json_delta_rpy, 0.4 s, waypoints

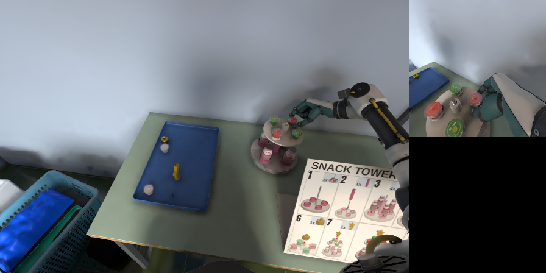R 501 -543 165, 14 60 -78, 98 -18 4, 13, tips 16 26 124, 15 65 125, 7 44 66, -10 42 59, -21 41 53. Base. Head -20 43. Camera 108 -35 655, 64 -25 -73, -34 -94 2

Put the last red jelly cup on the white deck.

{"arm": {"position": {"x": 0.0, "y": 0.0, "z": -0.1}, "rotation": {"roll": -0.1, "pitch": 0.0, "yaw": 0.0}, "grip": 0.17, "thumb": {"thumb_x": 0.0, "thumb_y": -3.5, "thumb_z": -0.1}, "index": {"index_x": 0.2, "index_y": 3.6, "index_z": -0.1}, "middle": {"middle_x": -0.1, "middle_y": 0.1, "middle_z": 0.3}, "ring": {"ring_x": -0.2, "ring_y": 0.0, "ring_z": 0.2}, "little": {"little_x": 0.5, "little_y": 0.0, "little_z": -0.1}}}
